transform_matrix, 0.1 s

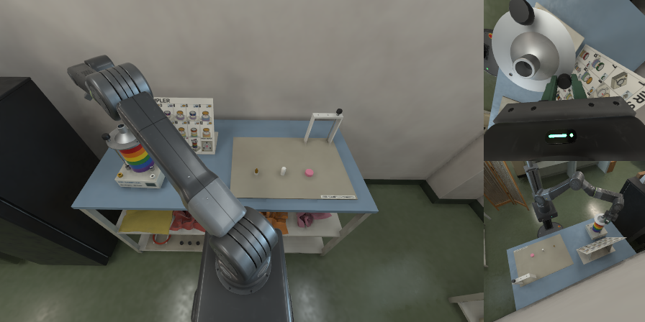R 589 502 1041, 0 0 -100, 82 57 0, 27. Base. Head 1 49. Camera -90 5 1571, 65 1 -76, 2 -100 0
matrix: -0.572 0.820 0.000 0.589 0.820 0.572 0.002 0.502 0.001 0.001 -1.000 1.041; gripper: 0.027
base: 0.000 0.000 0.000
head: 0.018 0.859

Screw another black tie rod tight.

matrix: -0.111 0.994 -0.001 0.589 0.994 0.111 0.000 0.501 0.001 0.000 -1.000 1.041; gripper: 0.023
head: 0.016 0.859
